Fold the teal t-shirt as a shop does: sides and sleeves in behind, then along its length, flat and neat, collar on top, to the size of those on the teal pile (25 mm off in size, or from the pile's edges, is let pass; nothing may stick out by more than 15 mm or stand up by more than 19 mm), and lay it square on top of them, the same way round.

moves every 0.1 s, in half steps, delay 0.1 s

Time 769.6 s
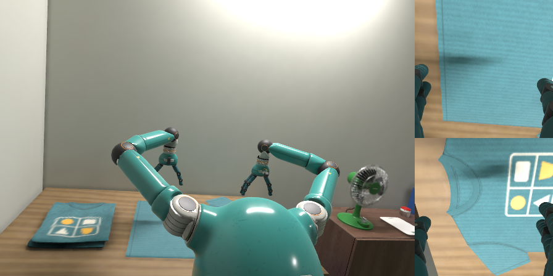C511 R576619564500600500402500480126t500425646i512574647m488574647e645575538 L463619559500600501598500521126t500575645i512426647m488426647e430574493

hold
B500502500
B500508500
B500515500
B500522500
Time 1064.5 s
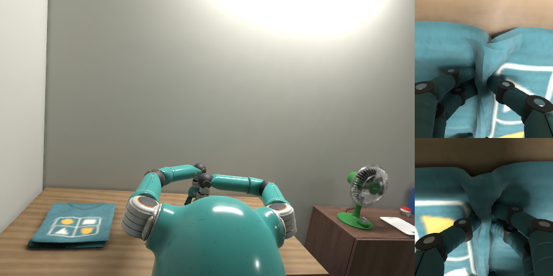C511 R509665547498600506402499480008t500489647i512516647m488514648e585609548 L503665578501600495598500520009t500511646i512482647m488488648e455607524

Rt500506498i500496499m500493498 Lt500499499i500505500m500503499
R503508502t500514493i500490496m500486495 Li500506500
Rt500522488i500484493m500480492
Rt500523487i500482492m500479491 Lt500492497i500504498m500507497
Rm500480491 Lt500483494i500510496m500513495
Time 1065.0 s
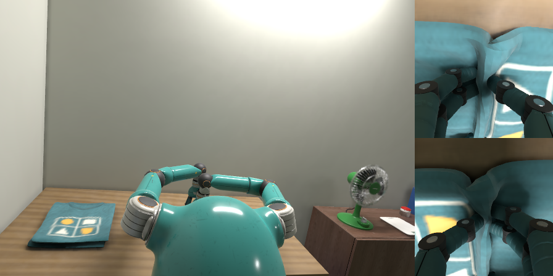C511 R509665547498600506402499480002t500493645i512513646m488512647e585609548 L503665578501600495598500521008t500512646i512485647m488489648e455607524

Lt500476488i500515493m500519491
Lt500477487i500516493m500520491
hold
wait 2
R503494499499500497500 L500494500
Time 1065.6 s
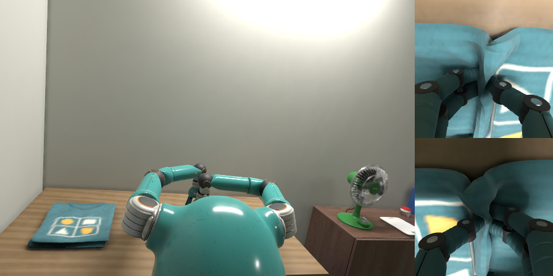C511 R509665547498600506402499480002t500493645i512513646m488512647e586609548 L503665579501600495598500520002t500508645i512488645m488491647e455607524

R503482499 L497482501498502499500
R503474499499500497500 L497474501t500479488m500519491
R501470498 L499470502
R500468500501500498500 L500468500
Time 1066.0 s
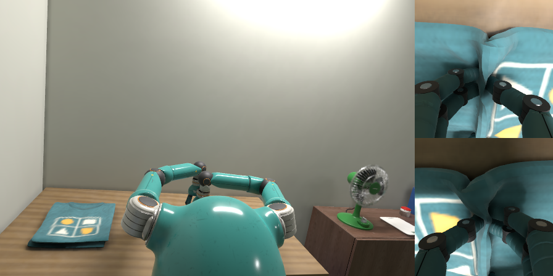C511 R510662547499600506402501480001t500493645i512512646m488512647e585607548 L503662579502600494598500519001t500508645i512488645m488491647e455605524

R500466500 L500466500499498497500
R500464500501500498500 L499464502
R500462500 L499462502501500498500
R500460500499500497500 L500460500501500498500
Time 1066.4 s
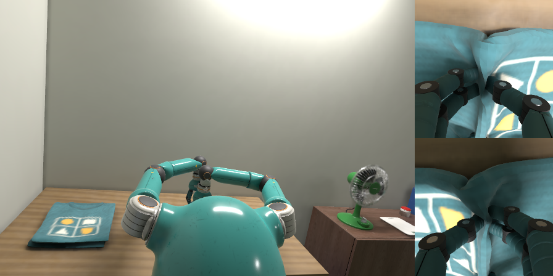C511 R510654547500600506402502480001t500493645i512512646m488512647e584603548 L503654579503600494598498520001t500508645i512488645m488491647e455602523

R500462500500500496500 L500460500499500497500
R498462499 L499462502500500496500
R499462497 L499462502
R500462500501500498500 L500462500502500497500
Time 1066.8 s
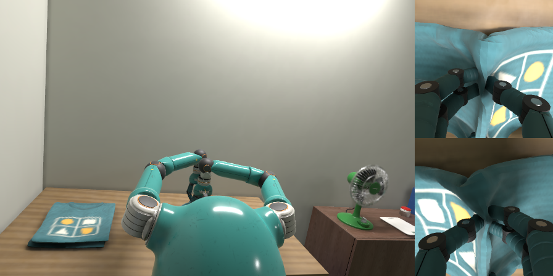C511 R510645547502600507402504480001t500493645i512512646m488512647e583598547 L503645579505600494598496520001t500508645i512488645m488491647e455597523

R500466500e495474497 L501466498500500496500
R498468499499500497500e496464495 L498468499
R500472500499500497500 L498470499500500496500
R501474498 L500474500
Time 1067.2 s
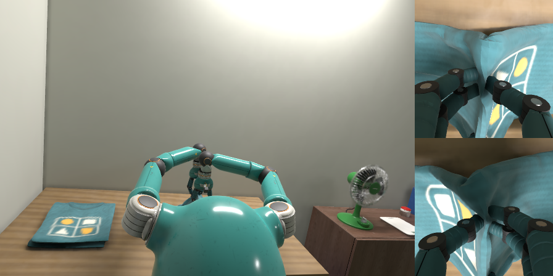C511 R510638547504600507402505480001t500493645i512512646m488512647e582592547 L503638579508600494598494520001t500508645i512488645m488491647e455593523

R501480498e501472494 L500480500501500498500
R500488500e500480496 L500490500
Re498496499 L500496500
hold
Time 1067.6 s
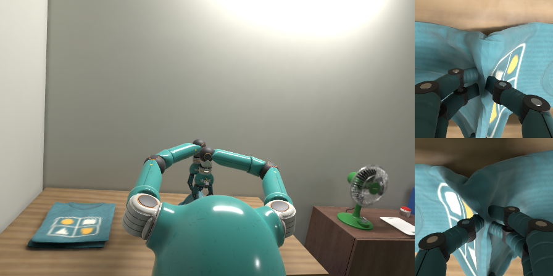C511 R510633546504600507402505480001t500493645i512512645m488512647e581588546 L503634578510599495598492520001t500508645i512488645m488491647e454592522

hold
hold
L500502500
hold
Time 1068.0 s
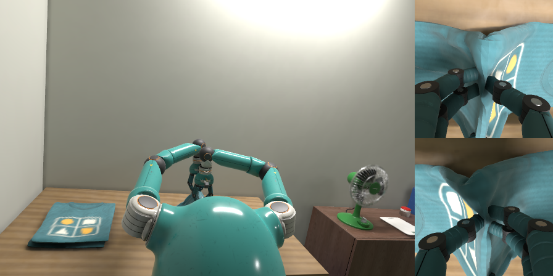C511 R510633546504600507402505480001t500493645i512512646m488512647e581588546 L503633578510599495598492520001t500508645i512488645m488491647e454591522

hold
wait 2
R500490500501500498500 L499490502501498498500
R497480501 L499480502502498497500
R498474499501500498500e499476495 L500474500503498495500
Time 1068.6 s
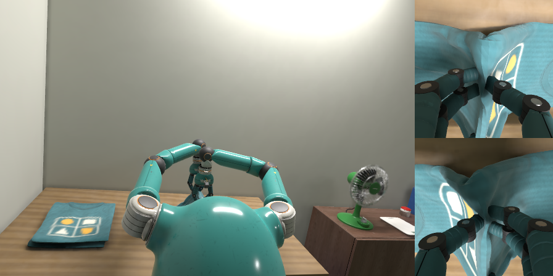C511 R510632547505600507402506480001t500493645i512512646m488512647e581587546 L503632579510599496597491521001t500508645i512488645m488491647e454591522

R501476498e498468492 L500476500
R500474500501500498500e498470492 L500476500500500496500
R500474500e495476492 L500474500500500496500
R498470499501500498500e495476492 L497470501500498496500
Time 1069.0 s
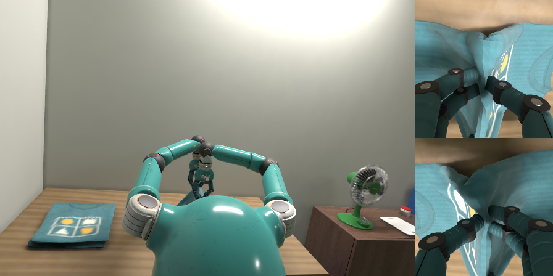C511 R510627546506600508402507480001t500493645i512512645m488512647e580582544 L503627579513599497597488521001t500508645i512488645m488491647e453589522

R501470498e497468489 L500470500501500494500
R501468498499500497500e499462486 L500468500501500494500
R500468500e497472489 L498468499501500494500
R500466500e496478491 L498466499501500494500
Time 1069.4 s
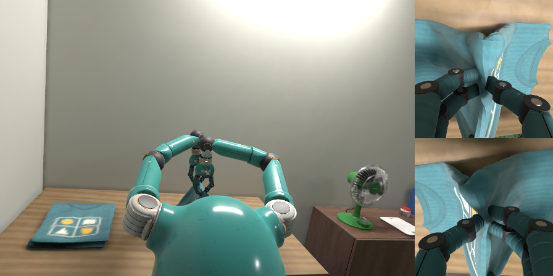C511 R510619546507599508402509480001t500493645i512512645m488512647e579574541 L503620579518598497596483521001t500508645i512488645m488491647e453585521

R499464497e498470487 L500464500501500494500
R501464498e497466485 L501464498501498494500
R501462498e497468485 L501462498501498494500
R501462498 L498462499501500494500
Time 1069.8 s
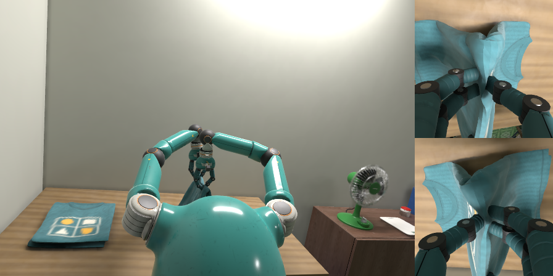C511 R510611546507599508402509480001t500493645i512512645m488512647e579567538 L503612578523597499595478522001t500508645i512488645m488491647e453582520

R501460498 L500460500502500492500
R501460498 L500460500502498492500
R499458497 L499458497502498492500
R499456497 L498456496502500489500
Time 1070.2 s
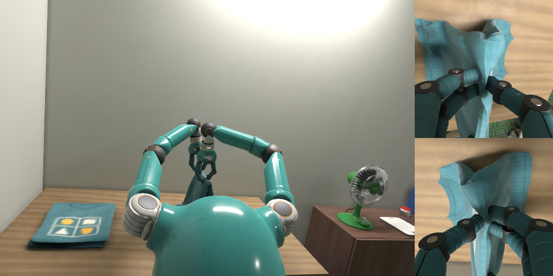C511 R510604546507599508402508480001t500493645i512512645m488512647e578564537 L503604578527596500594473522001t500508645i512488645m488491647e453579519

R501456498501498503500 L498456496502498489500
R502456497 L499454497503498490500
R504454498498498503500 L499454497503498490500i500513495
R504456498498496503500e501480487 L498456496502496489500
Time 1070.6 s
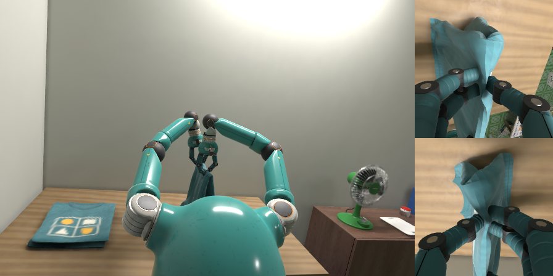C511 R510594545506600508402507479001t500493645i512512645m488512647e578561535 L503594577535594502591466522001t500508645i512488645m488491647e453575517

R503458499500496504500 L498458496502494489500
R503456499500496504500 L497458498502494492500
R506456501499492506500 L497458501502492492500
R510458503499488506500 L497456501503490490500
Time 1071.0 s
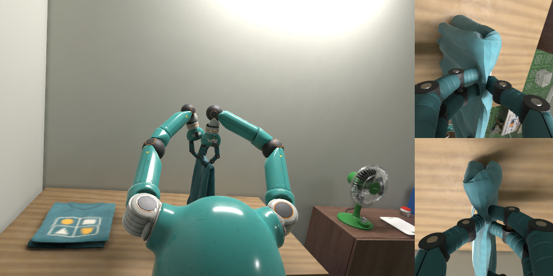C511 R511584545502600507403504476001t500493645i512512646m488512647e578557533 L502585577541591505588459525001t500508645i512489645m488491647e453571516

R512458507498486508500 L496458500503486490500
R512460507498482508500 L493460500502482492500
R515464511499480506500e510488492 L491464499502480492500
R515472511498480503500e510484487 L491472499503478495500
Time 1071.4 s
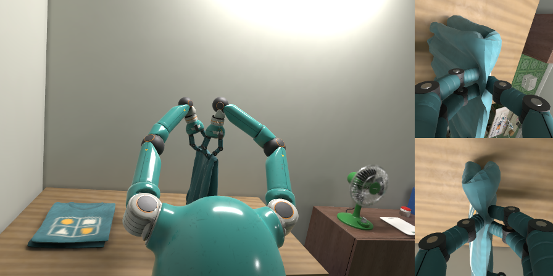C511 R513574546495600505407497464001t500493645i512512646m488512647e580555531 L501574577547588512581452534001t500508645i512489645m488491647e450566513

R510478511499480502500e507484488 L488480500503478495500
R509484512500478500500e502486489 L487486499503478495500
R508488514501476498500e502486489 L484488500502476497500
R509490517501474498500e499488490 L484490500499474497500
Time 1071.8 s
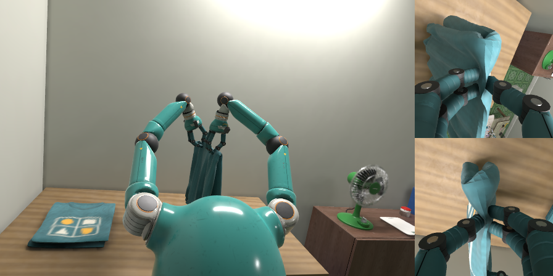C511 R515570548493600503413496451001t500494645i512512646m488512647e580552529 L499570577547586521573449545001t500508645i512489645m488491647e445566512

R508490518501474498500e494488490 L484490500502474497500
R506492522502474497500e492488490 L483494502502474497500
R503494523505474496500e489488491 L481494501501474498500
R501496522505476496500e489490491 L483494502501476498500
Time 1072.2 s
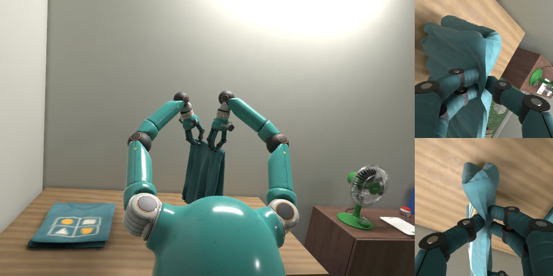C511 R517568552494600503424497435001t500494645i512512646m488512647e579550527 L495568577544584531562447558001t500508645i512489645m488491647e439566510

R500498523505478496500e487494495 L485498503504476498500
R497496524509480493500e482492494 L482496503505478496500
R492498525513480489500e478494494 L478500506505480496500
R489498526517480487500e475494492 L476500509505480496500
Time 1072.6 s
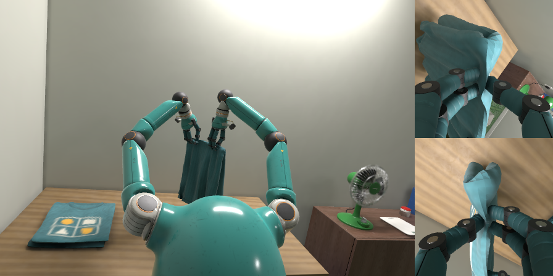C511 R517567558497600507437503423001t500494645i512512645m488512647e576548525 L491567578539583540549444567000t500508645i512489645m488491647e433565508

R487500527519482488500 L478500510505480496500
R487500527523484488500 L477498512506480497500
R485500526524484486500i500486494 L478498510506482497500
R483500525523486488500 L476500509506484497500
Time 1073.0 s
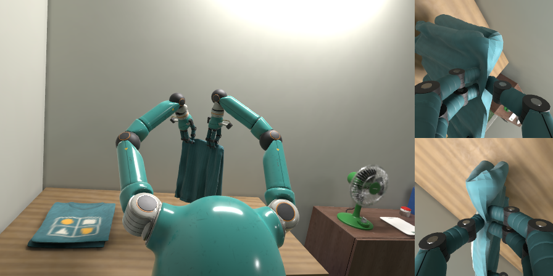C511 R515567565506597523451523416001t500494645i512512645m488511647e570547524 L486567581534579551536439571000t500508645i512489645m488491647e428566505

R483500525524486491500 L476502509506484497500
R484500523524486491500 L478500510508486495500
R485500521522488490500 L481500509509486496500
R483500520522490490500 L479500508509486496500
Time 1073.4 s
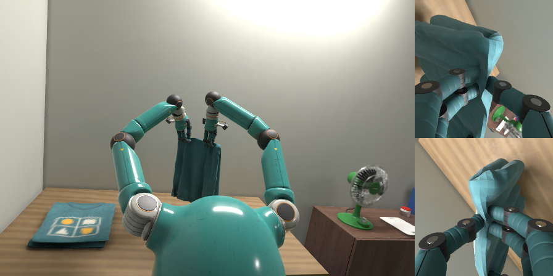C511 R512567570510592538461539417001t500494645i512512645m488511647e568547523 L481567583531576557527435571000t500508645i512489645m488491647e424567504

R482500519523490493500 L477500507509488496500
R480502518523490493500 L477500507509488496500
R480502518522490494500 L479502508508490498500
R481502517522490494500 L479500508508490498500
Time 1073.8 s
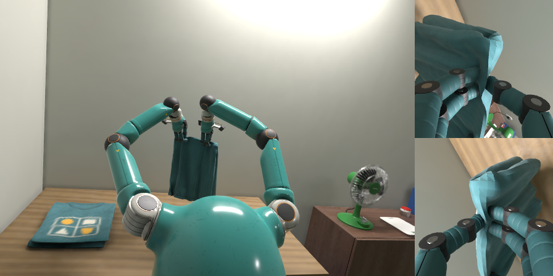C511 R508567575513583554470555422000t500494645i512511645m488511647e567546523 L476567585527571566518430569000t500508645i512489645m488491647e420569502

R484502516522492494500 L480500507511490497500
R483502513521494496500 L482500508511492497500
R483502513521494496500 L482502508508492498500
R485502514519494495500 L483500506508492498500
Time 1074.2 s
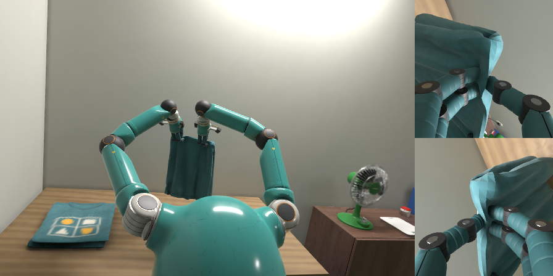C511 R504567579513573567477568431000t500494645i512511645m488511647e566546523 L472567587523565572512424564000t500508645i512490645m488491647e416570500

R487500511516496496500 L484500504508494498500
R491500507510498499500 L491500504
hold
hold
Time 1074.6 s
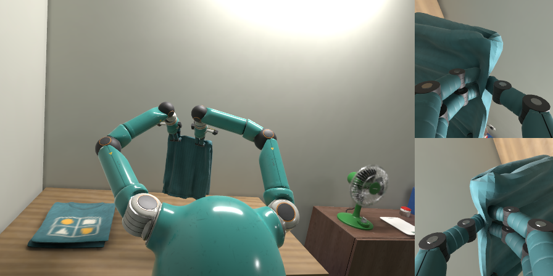C511 R501567582513564576482577438000t500494645i512511645m488511647e565547523 L468567589521561576508421561000t500508645i512490645m488491647e413572498

hold
hold
hold
hold
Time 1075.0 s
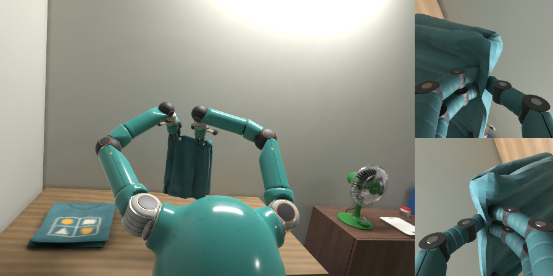C511 R501567582512564576481577439000t500494645i512511645m488511647e565547523 L469567589521561576508421561000t500508645i512490645m488491647e413572498

hold
hold
hold
hold
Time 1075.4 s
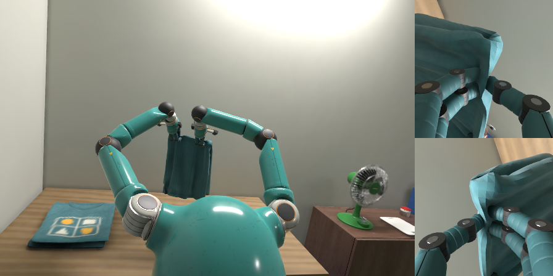C511 R501567582512564576481577438000t500494645i512511645m488511647e565547523 L469567589521561576508421561000t500508645i512490645m488491647e413572498

hold
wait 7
B500502505
B499508517
B498516532
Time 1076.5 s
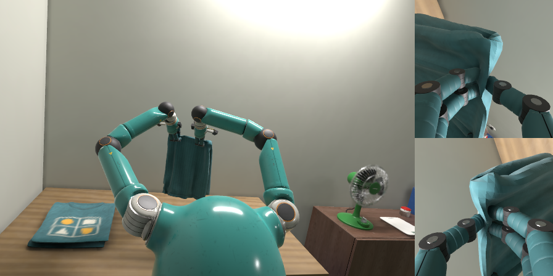C511 R500567582512564576482577438000t500494645i512511645m488511647e565547523 L468567589521561576508421561000t500508645i512490645m488491647e413572498

B498523546
B497527557
B496530564
B495532567
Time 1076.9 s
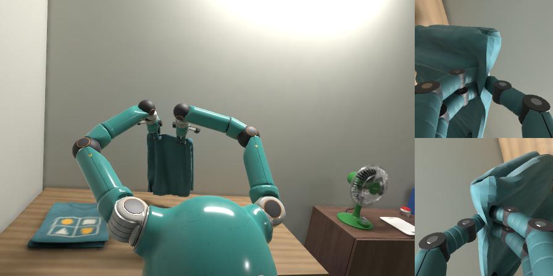C511 R467567573500564577492577436000t500494645i512511645m488511647e536547525 L434567574508561579498421562000t500508645i512490645m488491647e391572472

B495532566
B496530563
B497526556
B498521544
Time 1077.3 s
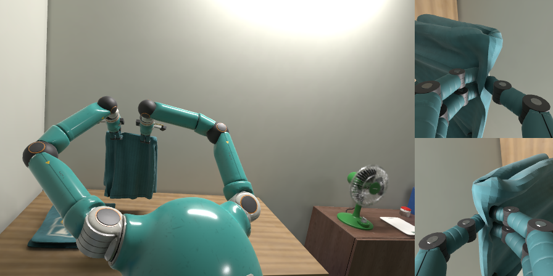C511 R427567553485564575504577436000t500494645i512511645m488511647e505547520 L394567548493561579486421560000t500508645i512490645m488491647e373572441

B498515530
B499507515
hold
hold
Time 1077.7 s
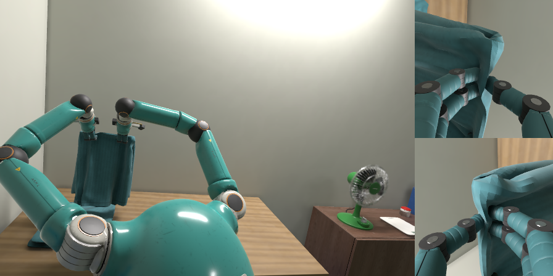C511 R413567543479564574509577437000t500494645i512511645m488511647e496547518 L380567535487561578481421558000t500508645i512490645m488491647e369572431

hold
hold
hold
hold
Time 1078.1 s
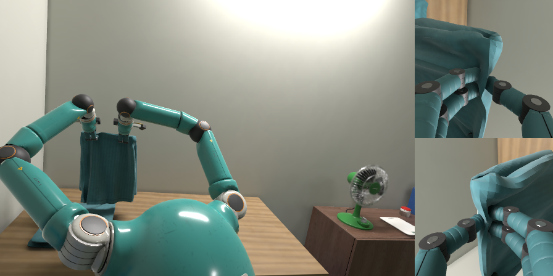C511 R414567544479564574509577436000t500494645i512511645m488511647e497547518 L381567537487561578482421559000t500508645i512490645m488491647e369572431

hold
hold
hold
hold
